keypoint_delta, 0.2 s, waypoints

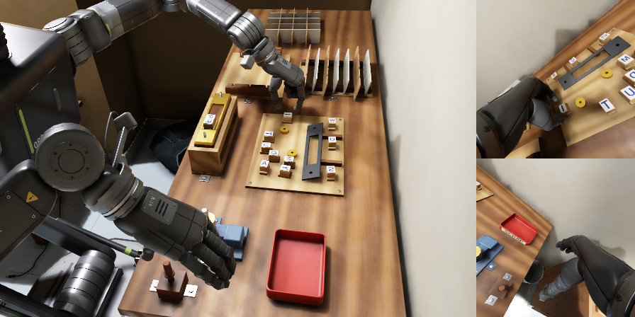R -101 487 348, 0 100 0, 98 0 -19, 96, tips 15 -12 123, 21 106 124, 4 106 125, -13 107 122, -28 104 102. L 94 621 913, 0 100 0, -98 0 19, 17, tips 16 -25 124, 15 -69 126, 6 -44 74, -10 -40 66, -22 -39 59. Base. Camera 1480, -4 66 75, 100 6 0

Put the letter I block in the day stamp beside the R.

R500500500 L500518499505500500494500502t500496500i500506499m500500500r500500500l500500500 B500500500
